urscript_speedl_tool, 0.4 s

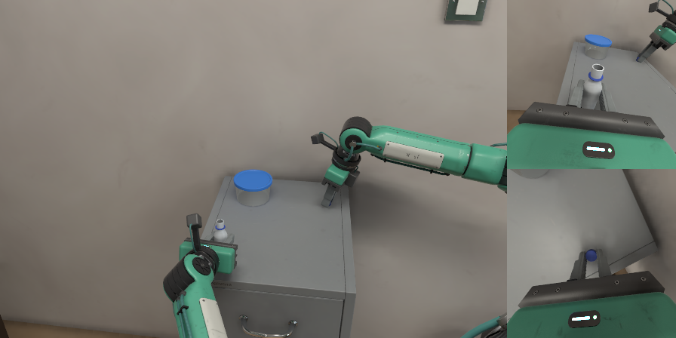R 197 657 1024, -22 97 13, 49 -1 87, 20. L -72 632 825, 23 26 94, 97 0 -24, 29. Camera 673, 0 48 88, 100 0 0

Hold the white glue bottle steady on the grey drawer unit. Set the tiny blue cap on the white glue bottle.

speedl(in_tool([0.015, -0.003, -0.057, 0.00, 0.00, 0.00]), a=5) # right
rq_move(254) # right
speedl(in_tool([0.000, 0.000, 0.000, 0.00, 0.00, 0.00]), a=5) # left
rq_move(254) # left
